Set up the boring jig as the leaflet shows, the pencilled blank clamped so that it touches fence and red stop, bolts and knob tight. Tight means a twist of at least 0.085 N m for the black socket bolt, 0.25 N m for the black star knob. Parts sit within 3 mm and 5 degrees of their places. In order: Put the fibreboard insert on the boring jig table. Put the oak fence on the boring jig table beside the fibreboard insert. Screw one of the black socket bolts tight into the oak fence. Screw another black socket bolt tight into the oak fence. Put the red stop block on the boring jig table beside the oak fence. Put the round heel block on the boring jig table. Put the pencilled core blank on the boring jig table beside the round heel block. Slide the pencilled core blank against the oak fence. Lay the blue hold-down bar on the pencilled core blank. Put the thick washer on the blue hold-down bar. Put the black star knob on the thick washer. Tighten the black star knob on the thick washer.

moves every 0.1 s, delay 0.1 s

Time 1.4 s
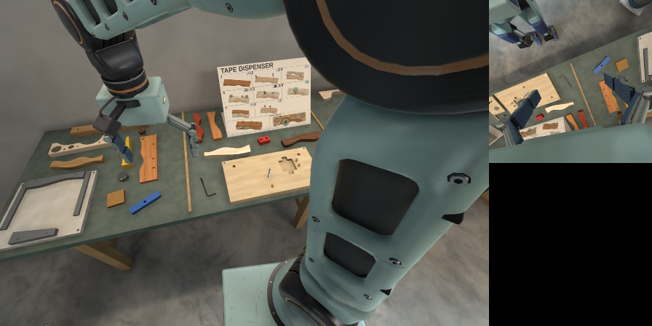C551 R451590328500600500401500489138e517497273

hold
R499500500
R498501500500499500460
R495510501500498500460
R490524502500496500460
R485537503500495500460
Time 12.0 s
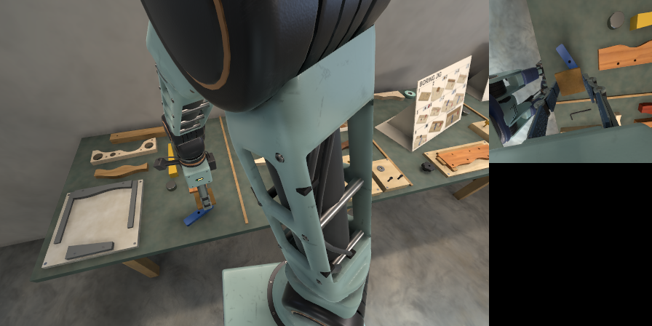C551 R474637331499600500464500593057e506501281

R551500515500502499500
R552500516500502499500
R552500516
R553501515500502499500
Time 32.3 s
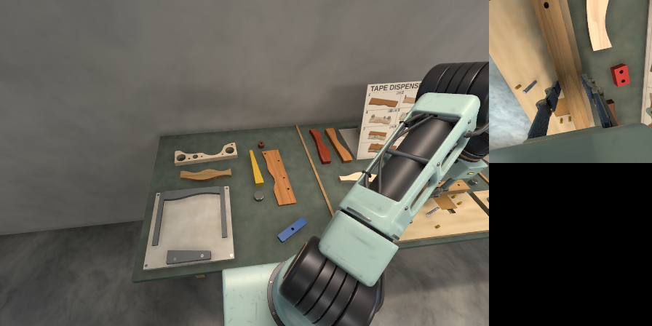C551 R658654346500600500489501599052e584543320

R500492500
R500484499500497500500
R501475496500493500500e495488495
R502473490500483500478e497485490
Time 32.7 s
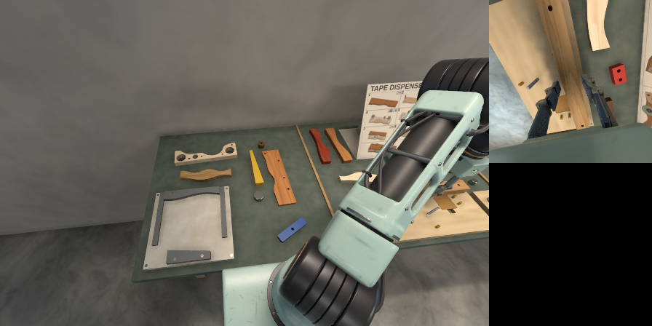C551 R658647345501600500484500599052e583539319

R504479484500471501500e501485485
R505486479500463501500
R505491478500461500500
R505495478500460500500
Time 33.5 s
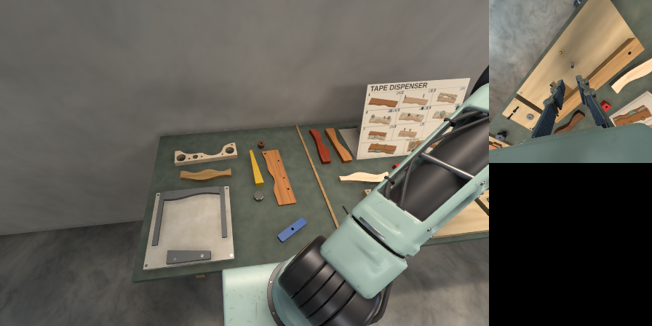C551 R662639328501600500404500530030e587529303

R504500482500468500500
R503500487499476501500
R502499492499484500500
R501500495500491500500
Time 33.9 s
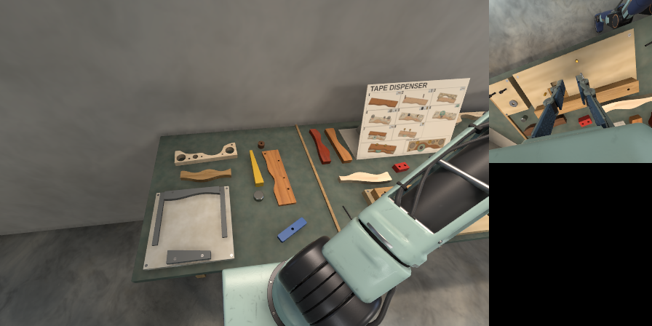C551 R664639322500600500400500492030e590528297

hold
hold
hold
hold
B500497500
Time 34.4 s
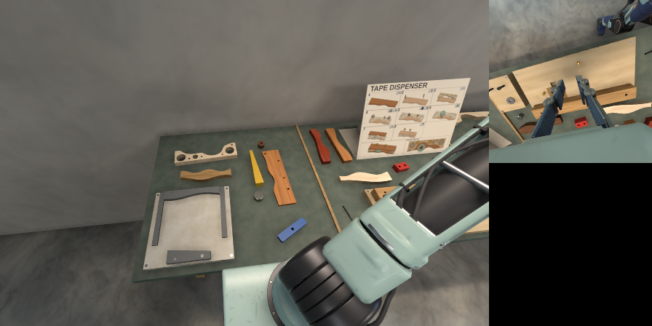C551 R664639321500600500401500489030e590527297

B499493500
B499487500
B498482500
B498478500
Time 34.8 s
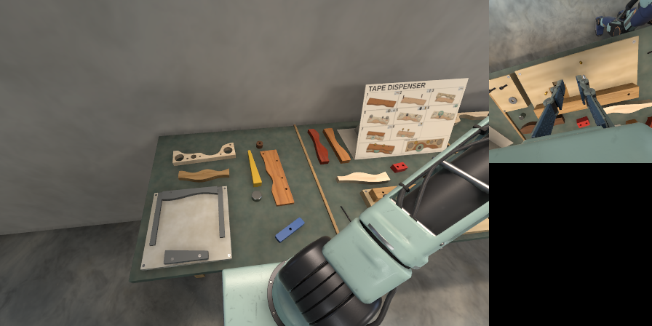C551 R664639321500600500401500489030e591527297

B498474500
B498470500
B497468500
B497466500
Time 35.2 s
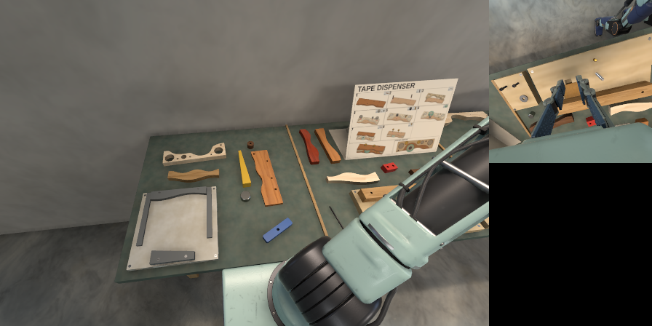C551 R664639321500600500401500489030e591527297

B497464500
B497463500
B497463500
B497464500
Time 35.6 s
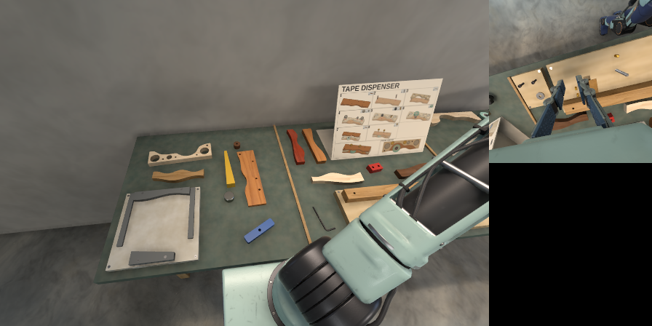C551 R664639321500600500401500489030e592527297

B497466500
B497468500
B498471500
B498474501
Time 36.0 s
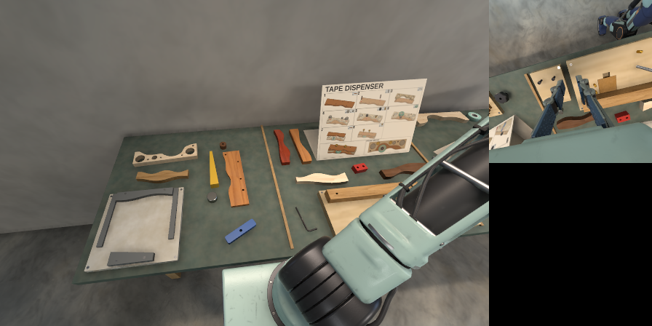C551 R664639321500600500401500489030e591527297

B498479501
B498483500
B499488499
B500493500
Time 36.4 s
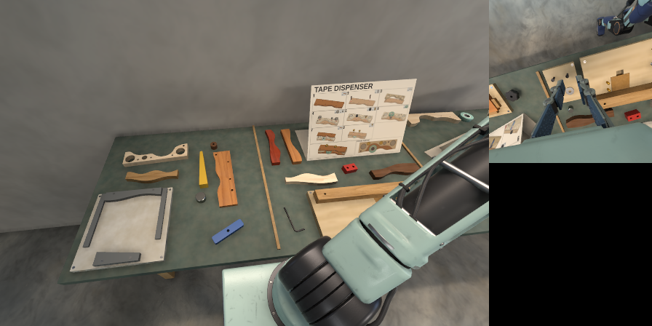C551 R664639321500600500401500489030e590527297

hold
hold
hold
hold
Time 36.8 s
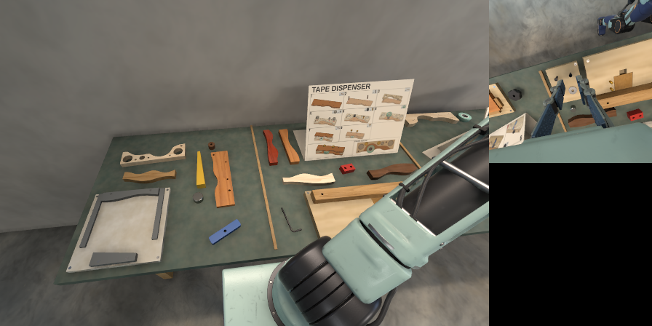C551 R664639321500600500401500489030e590527297

R500504500500500500494
R500509500
R500518500
R501524500
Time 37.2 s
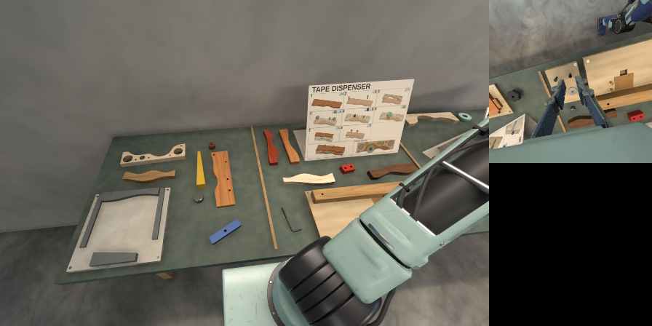C551 R664641321500600500401500489024e591529297

R500524500
R500519500
R500512500
R500507500
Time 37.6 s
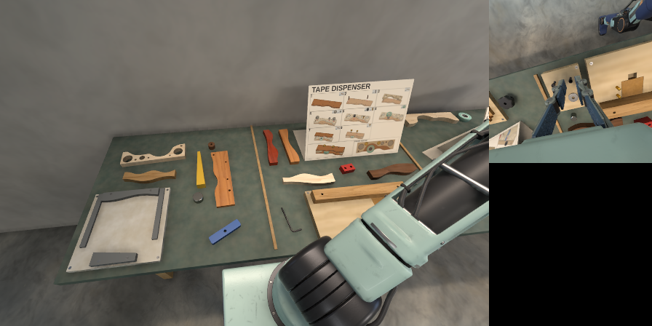C551 R664651321500600500401500489024e594533298

hold
hold
hold
R500500500500500500476
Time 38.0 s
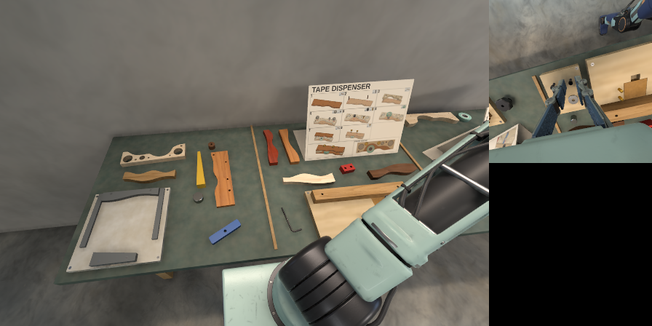C551 R664652321500600500401500489024e594533298

hold
hold
hold
hold
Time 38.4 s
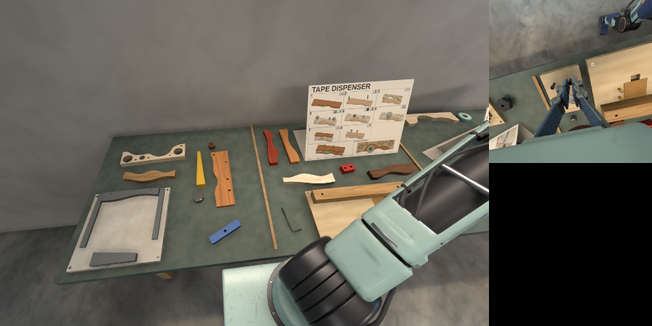C551 R664652321500600500401500489008e594533298

hold
R500497500
R500491500
R499481500500499500500
R498470501500498500500
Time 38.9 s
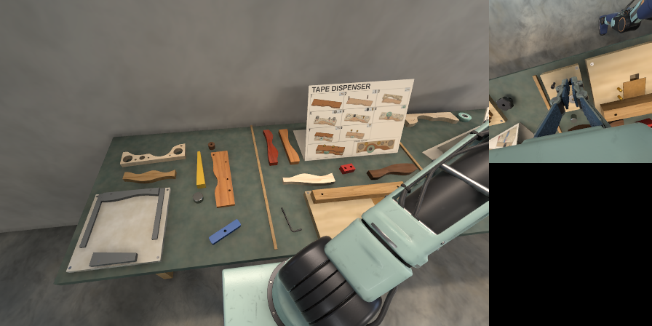C551 R664649321500600500401500489008e592531298

R489463502500491500500
R475462505500480500500
R461469508500470500500
R452481510499463501500
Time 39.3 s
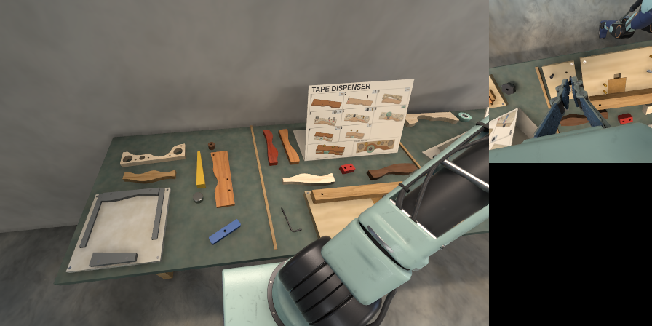C551 R656634323501600501405501469008e582519294

R448491511499459501500
R447498512499458501500
R446500512500457501500
R446500511500458501500
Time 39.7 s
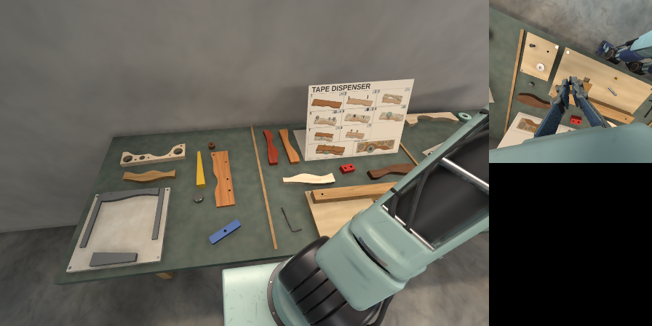C551 R634631328501600500441501419008e570509289

R447500511500458501500
R447500511500458501500
R446500512499458501500
R446500512500458500500
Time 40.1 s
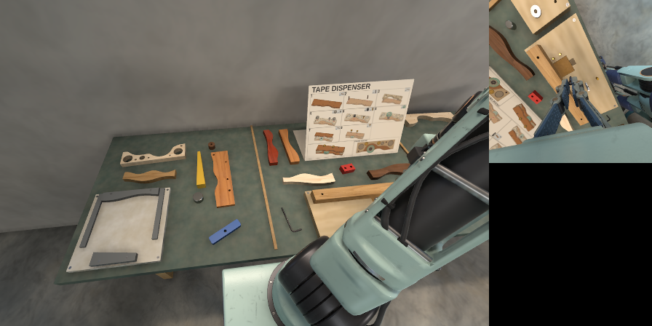C551 R610630332501600500500500400008e560504284

R446500512500457500500
R446500511500458501500
R447502511499458501500
R449504512499459501500
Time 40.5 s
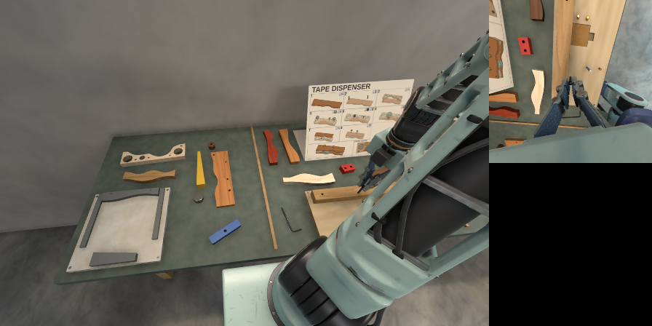C551 R587630337501600500560499420008e551500282

R455508510500465501500
R464513508500472501500
R477515505500482501500
R490514502500492501500
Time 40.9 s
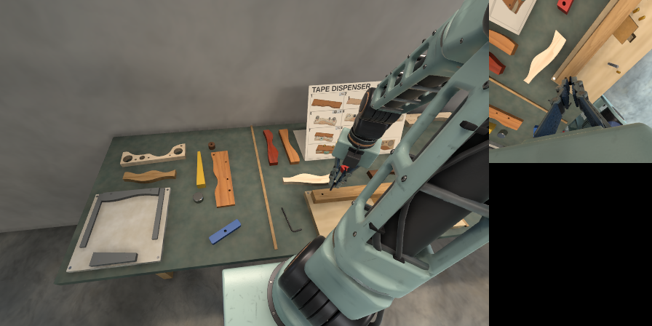C551 R569635341501600500591499458008e550500284

R497509500
R500504500
hold
R501500500
